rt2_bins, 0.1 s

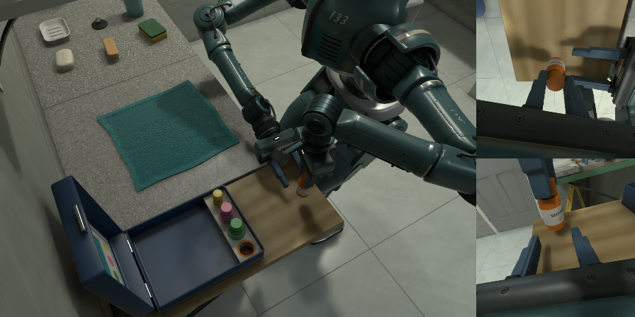R 313 277 43, -8 97 -24, 100 8 1, 46. L 312 318 107, 0 0 -100, -12 -99 0, 25. Base. Camera 632 701 837, -22 -54 -81, -93 38 0

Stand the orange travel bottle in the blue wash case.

0 130 117 137 126 128 128 172 138 132 131 128 128 155 255 128 128 128
